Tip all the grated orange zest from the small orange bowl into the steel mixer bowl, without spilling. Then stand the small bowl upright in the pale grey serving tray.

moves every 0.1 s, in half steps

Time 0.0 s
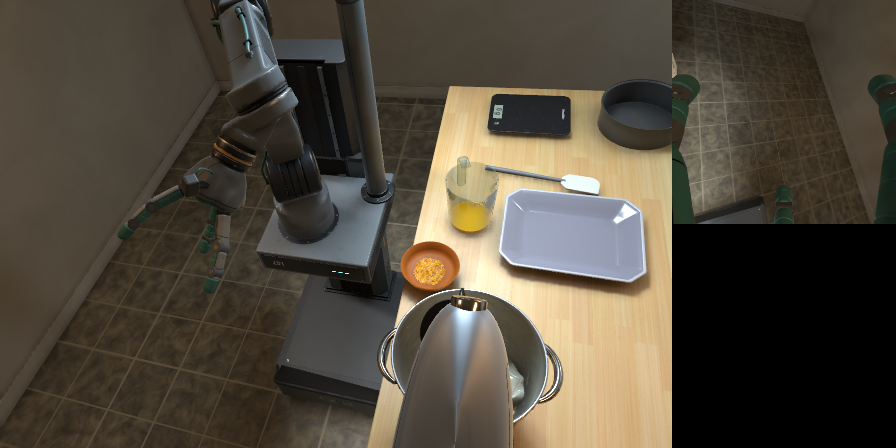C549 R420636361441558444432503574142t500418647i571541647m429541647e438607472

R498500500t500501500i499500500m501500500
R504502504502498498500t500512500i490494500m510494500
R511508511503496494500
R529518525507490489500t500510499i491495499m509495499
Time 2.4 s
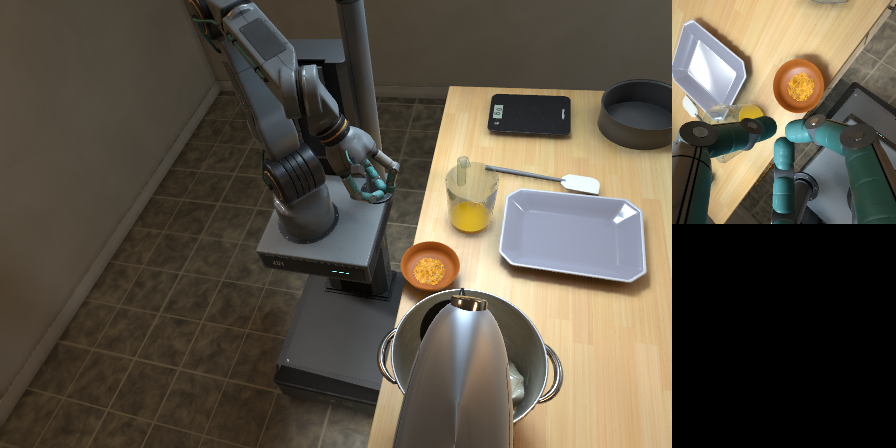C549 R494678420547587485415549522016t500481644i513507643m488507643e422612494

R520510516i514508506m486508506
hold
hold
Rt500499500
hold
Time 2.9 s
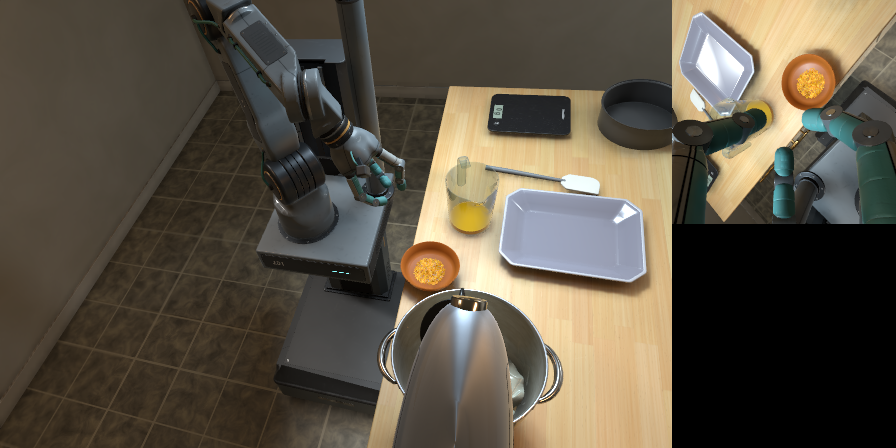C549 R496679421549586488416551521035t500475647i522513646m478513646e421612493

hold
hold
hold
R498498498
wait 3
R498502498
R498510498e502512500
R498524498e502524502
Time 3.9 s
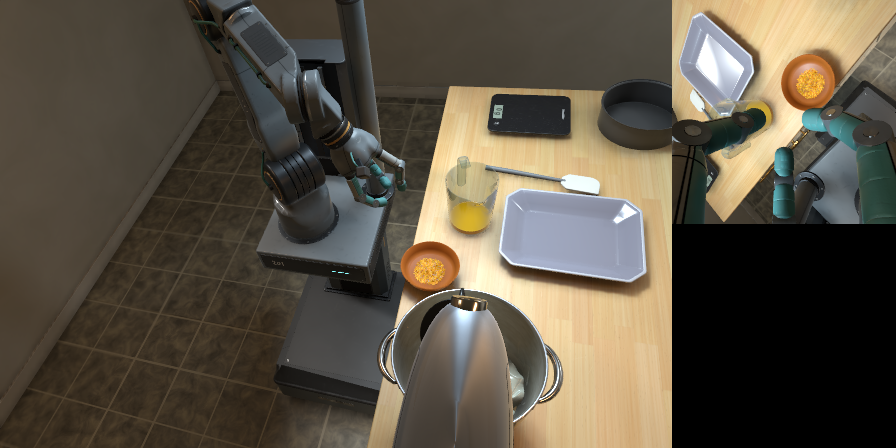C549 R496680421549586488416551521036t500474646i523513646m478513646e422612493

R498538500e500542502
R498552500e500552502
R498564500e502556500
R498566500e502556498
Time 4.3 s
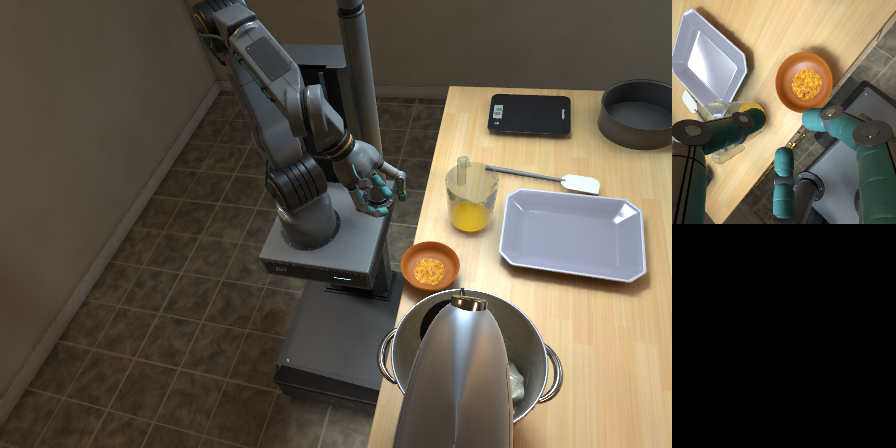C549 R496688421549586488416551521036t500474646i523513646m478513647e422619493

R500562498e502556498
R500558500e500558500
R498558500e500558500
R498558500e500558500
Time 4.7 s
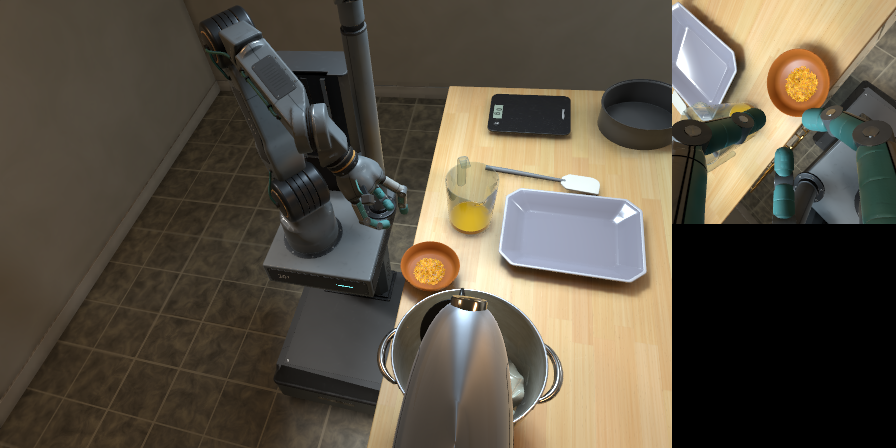C549 R496696421549586488416551521036t500474646i523513646m478513646e422628493

R498558500e502558500
R498556498e500558500
R498556498e500558500
R498556500e500558500
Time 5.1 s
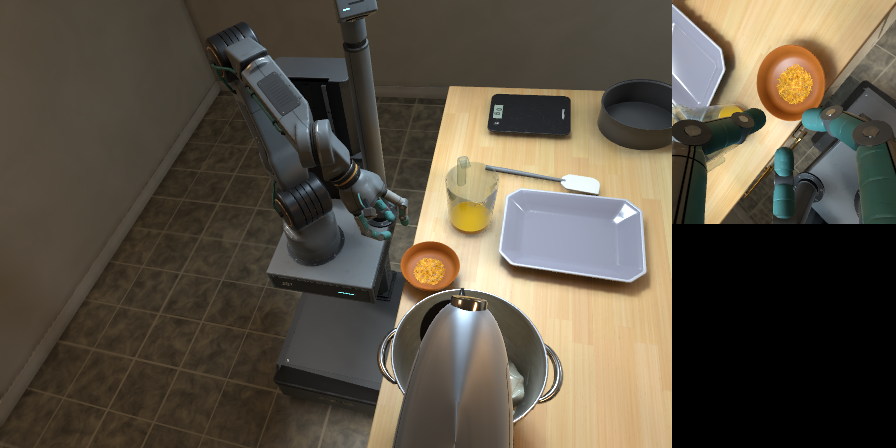C549 R496706421549586488416551521036t500474646i523513646m478513647e422637493

R500556500e500558500
R500556500e500558500
R500556500e500558500
R498558500e502558500
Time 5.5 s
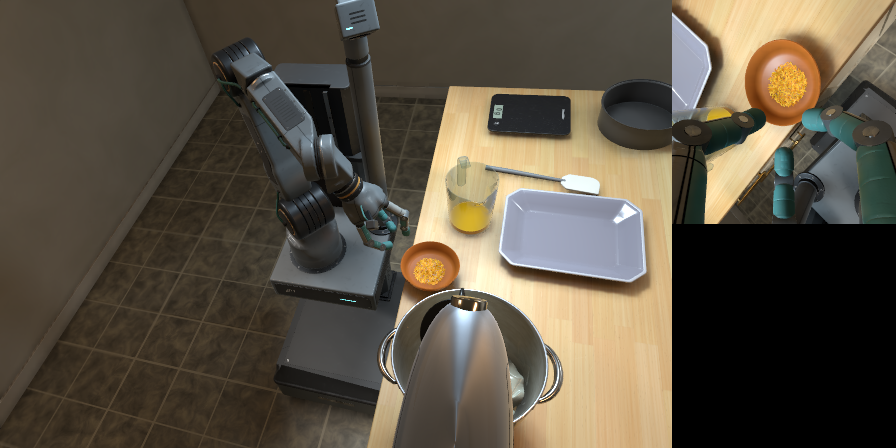C549 R496716421549586488416551521036t500474646i523513646m478513646e422646493

R498558500e502558500
R498554498e502558502
R498546498e500558502
R498534498e500550502
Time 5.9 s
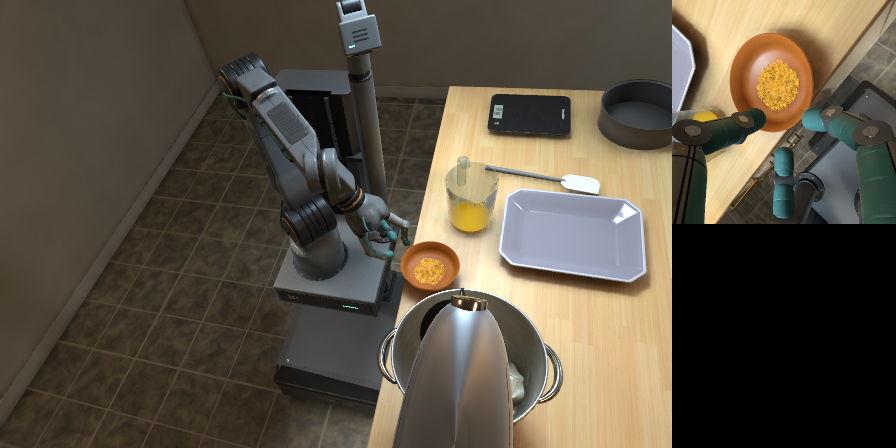C549 R496724421549586488416551521036t500474646i523513646m478513646e422655493

R498520500
hold
hold
hold
R496510500
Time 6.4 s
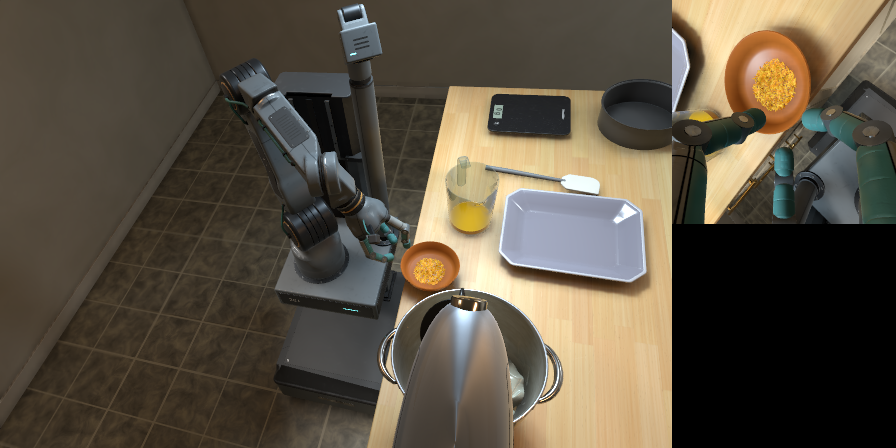C549 R495726421549586488416551521036t500474646i523513646m478513647e422659493

R494518501500500498500
R492534503
R494546503
R500554500
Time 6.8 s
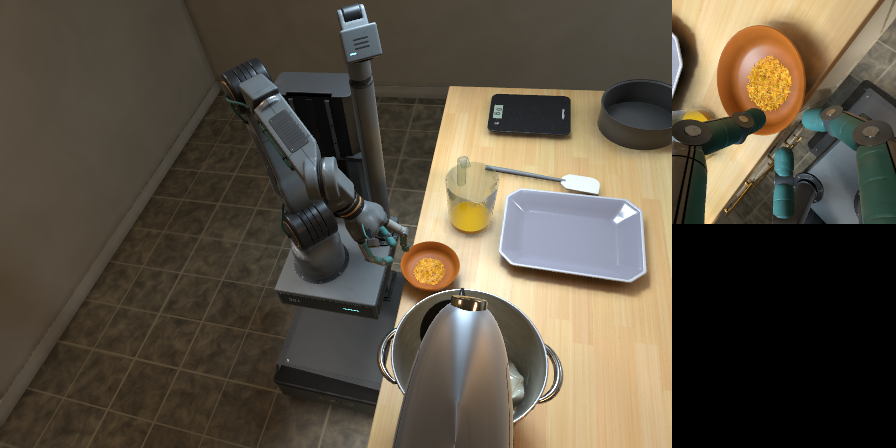C549 R495729422550586488417551521036t500474646i523513646m478513647e422659494

R508556499
R515554496
R517552496
R515546496
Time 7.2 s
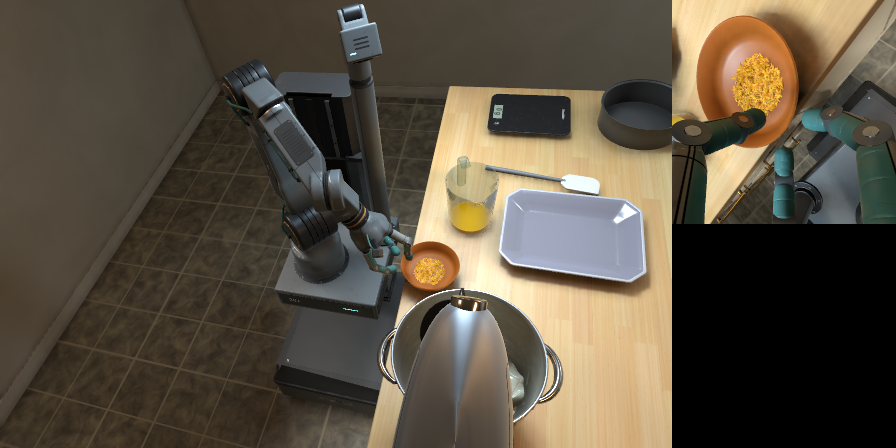C549 R497739421550586488417551521036t500474646i523513646m478513647e424658490

R512538497
R510528497
R506520497
hold
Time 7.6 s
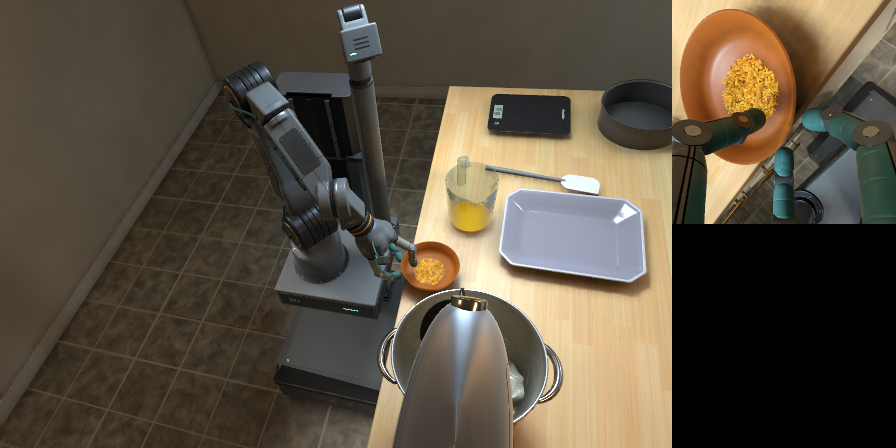C549 R499744421550586488417551521036t500474646i523513646m478513647e426657486

hold
hold
Rt500505500i496498500m504497500
hold
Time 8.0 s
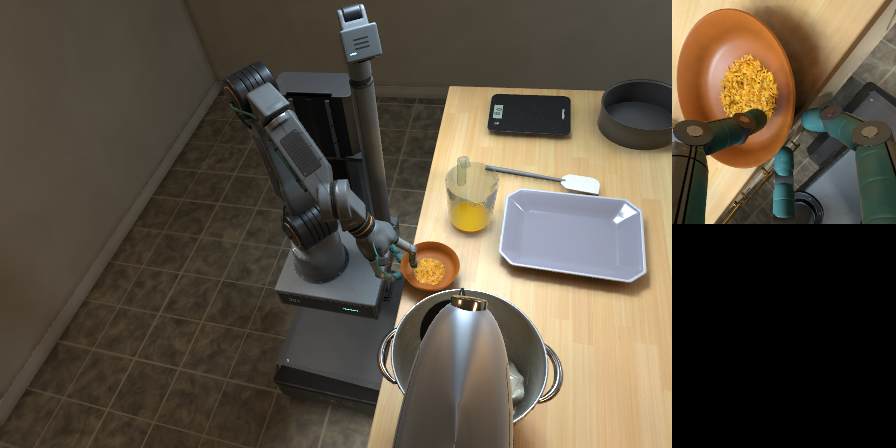C549 R499745421550586488417551521032t500476647i521512647m479512647e426656485

Rt500505500i496498500m504498500
Rt500505500i496498500m504498500
Rt500505500i496498500m504498500
Rt500505500i496497500m504498500
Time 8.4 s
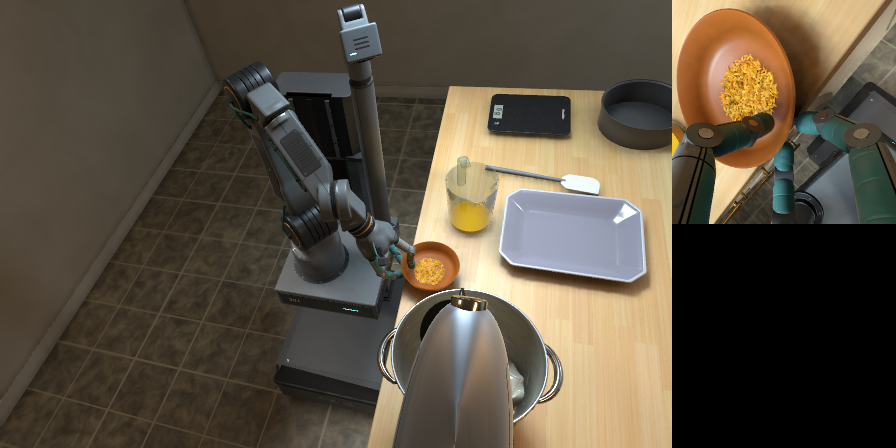C549 R499745421550586488417551521022t500482647i517510647m483510647e426656485

Rt500505500i496497500m504497500
Rt500505500i496497500m504497500
Rt500505500i496498500m504497500
Rt500505500i495498500m505498500
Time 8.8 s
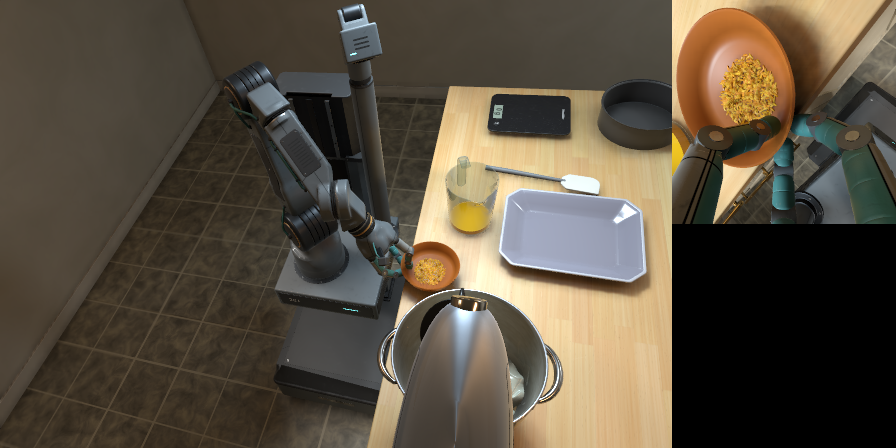C549 R499745421550586488417551521011t500488647i513507647m488507647e426656485

Rt500505500i495498500m505497500
Rt500499500i495497500m500500499
Ri495497499
Rt500508496i493495495m509494495
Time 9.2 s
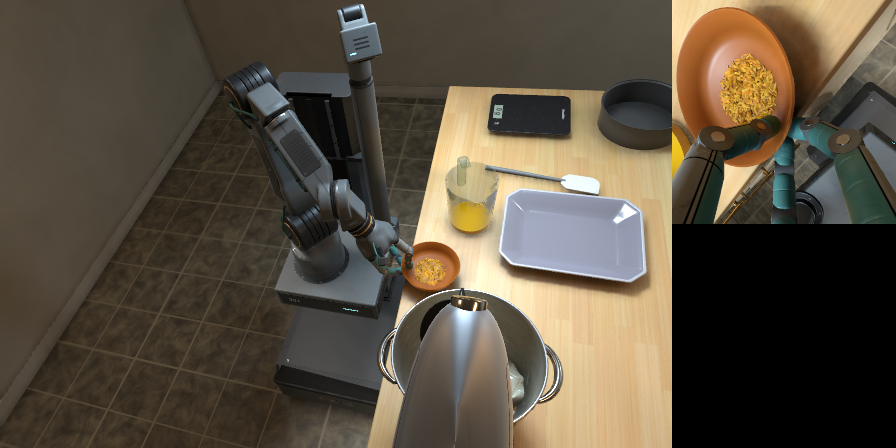C549 R499745421550586488417551521006t500488647i507505647m490506646e426656485

Rt500521488i481488485m523486485
Rt500530480i472483474m532481473
Rt500530479i471481471m532480470
Ri470481470
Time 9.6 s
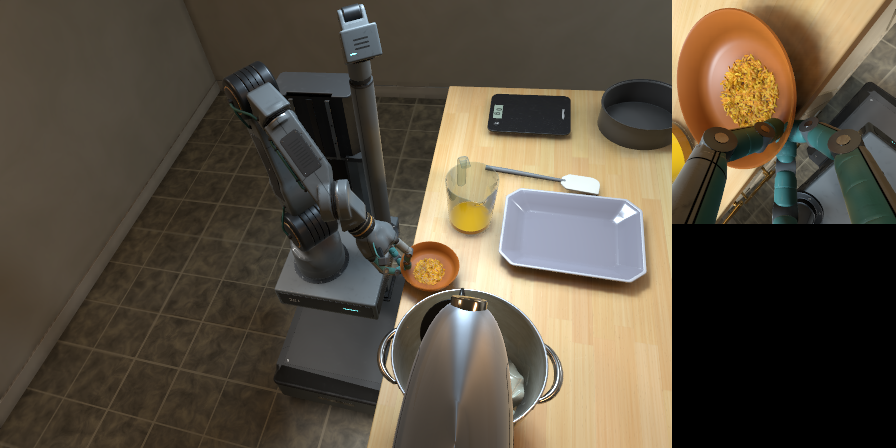C549 R499745421550586488417551521000t500492646i505504645m495505645e426656485

Rt500528480
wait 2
R500494500
R500486500
R502474498
R504460496
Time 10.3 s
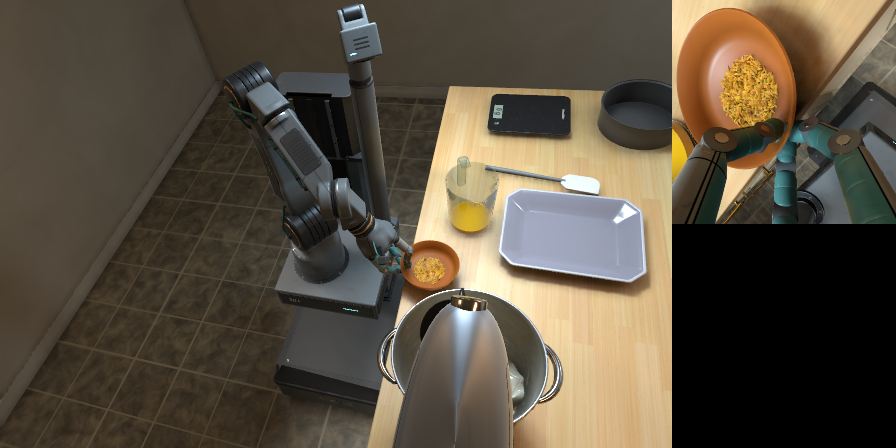C549 R499744421550586488417551521000t500492646i505504645m495505645e425657486

R513444491500504498500
R522426484502508498500
R535410478502514498500
R545400471504518498500
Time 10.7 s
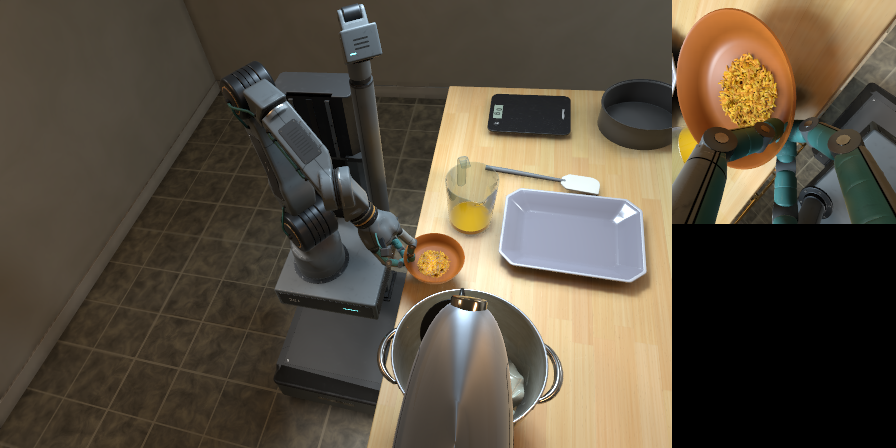C549 R502733419550586487418552524000t500492646i505504645m495505645e424657486

R556392466502522498500
R562388462502524498500
R567386461502526496500
R569384459504526496500
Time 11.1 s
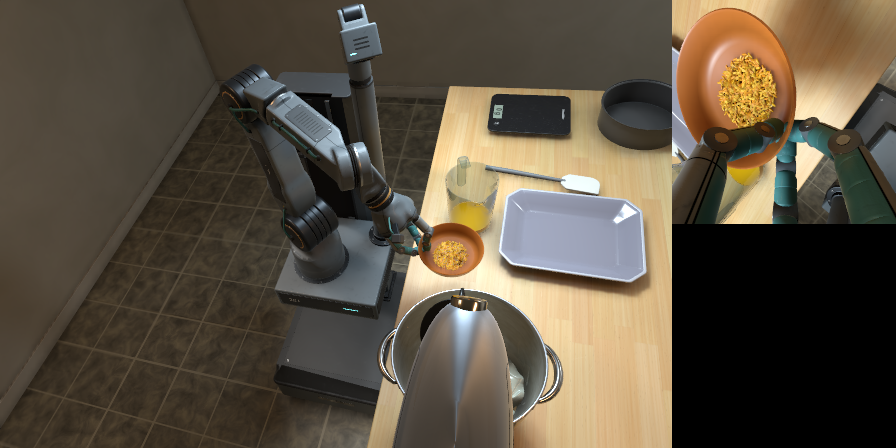C549 R511716413548586482421551535000t500492646i505504645m495505645e426656480

R569386457507528495500
R567388453507528495500
R568392447509530493500
R567396441513532491500
